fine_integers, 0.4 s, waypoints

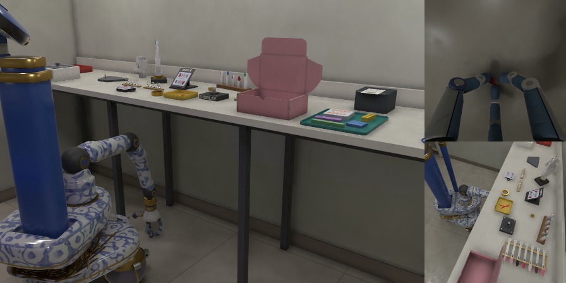R 504 -128 16, 3 -1 -100, 98 -20 3, 20, tips 0 -19 147, 16 9 147, -15 9 146. Base. Camera -1297 -922 1153, 92 24 -30, 24 -97 -1
50380,-12750,1552,24077,19733,237,2008,0,-1855,14676,1553,859,14676,-1543,894,14647,0,0,0

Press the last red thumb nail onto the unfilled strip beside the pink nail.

50455,-12782,1531,24066,19723,253,1893,0,-1978,14708,1387,759,14674,-1352,818,14647,1,3,0
